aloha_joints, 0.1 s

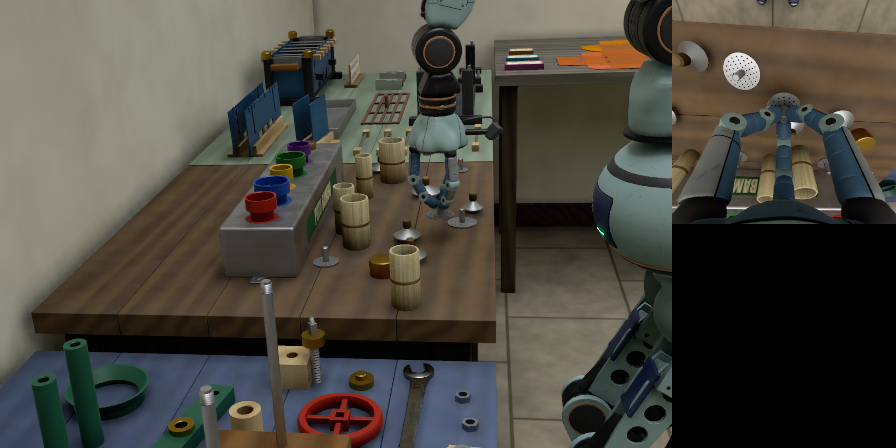R joints -8 24 132 -2 17 -53, 336 52 866, 0 0 -100, 45 89 0, 4, tips 0 -11 146, 9 6 146, -8 4 146. Torso joints 288. Base. Camera 252 1434 1352, 17 -92 -35, -98 -16 -6
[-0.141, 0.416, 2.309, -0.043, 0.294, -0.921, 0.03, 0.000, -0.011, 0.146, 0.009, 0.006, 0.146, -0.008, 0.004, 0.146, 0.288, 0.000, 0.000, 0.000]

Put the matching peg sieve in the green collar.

[-0.091, 0.401, 2.178, -0.015, 0.438, -1.070, 0.00, 0.000, 0.002, 0.139, -0.007, -0.004, 0.135, 0.008, -0.005, 0.135, 0.288, 0.000, 0.000, 0.000]
